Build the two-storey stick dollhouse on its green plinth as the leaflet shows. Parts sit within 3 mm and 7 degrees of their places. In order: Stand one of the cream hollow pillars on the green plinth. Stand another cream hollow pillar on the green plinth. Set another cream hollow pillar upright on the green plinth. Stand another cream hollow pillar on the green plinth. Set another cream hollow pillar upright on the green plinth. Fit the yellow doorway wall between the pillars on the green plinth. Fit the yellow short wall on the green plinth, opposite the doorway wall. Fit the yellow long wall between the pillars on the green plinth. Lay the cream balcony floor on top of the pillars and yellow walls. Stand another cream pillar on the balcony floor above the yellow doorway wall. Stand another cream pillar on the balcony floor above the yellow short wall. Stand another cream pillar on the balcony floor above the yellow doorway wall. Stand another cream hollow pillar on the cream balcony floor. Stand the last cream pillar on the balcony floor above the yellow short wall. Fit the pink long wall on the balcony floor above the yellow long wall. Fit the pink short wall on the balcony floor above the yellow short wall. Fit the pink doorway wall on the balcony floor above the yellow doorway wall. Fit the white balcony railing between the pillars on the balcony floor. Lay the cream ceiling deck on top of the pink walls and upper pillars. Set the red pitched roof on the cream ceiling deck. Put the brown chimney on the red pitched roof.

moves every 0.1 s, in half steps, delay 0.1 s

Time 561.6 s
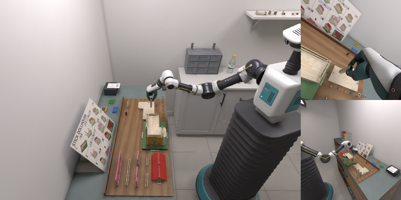C540 R499723521497600501400497509001t515535625i516557626m507545564r490542557l478542552e602704522

R470492432500498504500
R482502458
R492506479
R499506494
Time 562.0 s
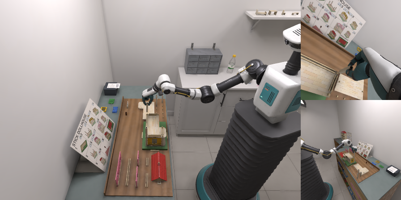C540 R493723508496600501400496508001t515535625i516557626m507545564r490542557l478542552e596701508

hold
hold
R503496496
hold
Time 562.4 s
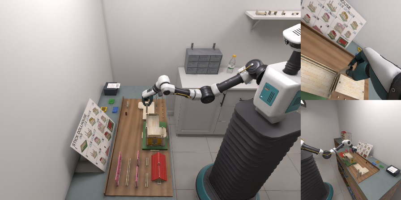C540 R493724508495600501400495508001t515535625i516557626m507545564r490542557l478542552e596701507

hold
R504496500
R507496501501498497500
R507500501
